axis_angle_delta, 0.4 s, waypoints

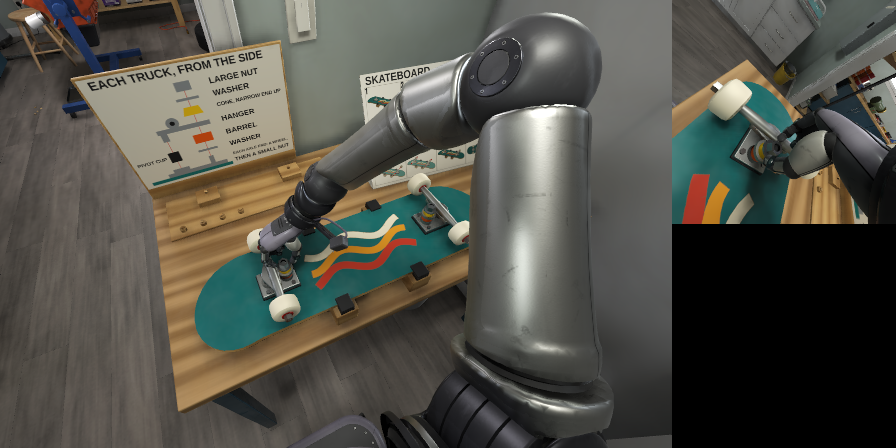R 442 -69 125, 0 -1 -100, 17 99 -1, 15, tips 13 20 104, 13 59 106, 5 37 63, -9 34 55. Base. Head -25 52. Camera 119 -33 637, 56 -26 -79, -42 -91 0

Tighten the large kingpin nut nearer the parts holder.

position: 0.0 0.0 -0.1; rotation: 0.07 0.06 -1.00 1.0; gripper: 0.7; thumb: 0.0 0.5 0.0; index: 0.0 -0.6 0.0; middle: 0.0 -0.1 0.0; ring: 0.0 0.0 -0.1
base: 0.0 0.0 0.0
